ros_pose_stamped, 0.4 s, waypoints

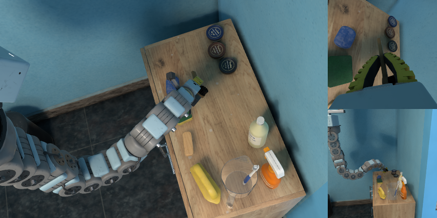R 621 252 142, 43 58 -70, 73 24 64, 9. Base. Camera 548 -363 1375, -5 41 -91, 95 -26 -17
pose: {position: {x: 0.6210, y: 0.2520, z: 0.1421}, orientation: {x: 0.478, y: 0.787, z: 0.389, w: 0.034}}
gripper: {position: 0.0090}
base: {forward: 0.0000, left: 0.0000, turn_left: 0.000}

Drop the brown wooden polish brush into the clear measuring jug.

pose: {position: {x: 0.6333, y: 0.1405, z: 0.1922}, orientation: {x: 0.393, y: 0.841, z: 0.304, w: 0.212}}
gripper: {position: 0.0082}
base: {forward: 0.0000, left: -0.0002, turn_left: 0.000}
